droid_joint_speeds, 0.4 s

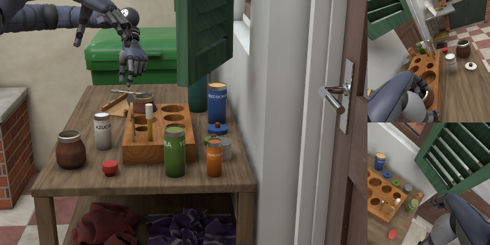R joints 111 40 -78 114 79 -96 72, 495 -119 1082, 0 0 -100, 100 0 0, 96, tips 15 -12 123, 21 106 124, 4 106 125, -13 107 122, -28 104 102. L joints 74 64 -74 90 120 -70 -39, 506 271 877, -23 -16 -96, -45 89 -4, 29, tips 15 -16 124, 15 -77 125, 6 -44 74, -10 -40 66, -22 -39 60. Torso joints 586. Base. Camera 660 -1322 1321, 2 94 -35, 100 -3 -1

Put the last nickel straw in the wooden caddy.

[0.00, 0.00, 0.00, 0.00, 0.00, 0.00, 0.00, 0.00, 0.000, 0.000, 0.000, 0.000, 0.000, 0.000, 0.000, 0.000, 0.000, 0.000, 0.000, 0.000, 0.000, 0.000, 0.000, -0.23, 0.49, 0.08, -0.03, 0.08, -0.11, -1.61, 0.70, 0.000, 0.000, 0.000, 0.000, 0.000, 0.000, 0.000, 0.000, 0.000, 0.000, 0.000, 0.000, 0.000, 0.000, 0.000, 0.000, 0.000, 0.000, 0.000]
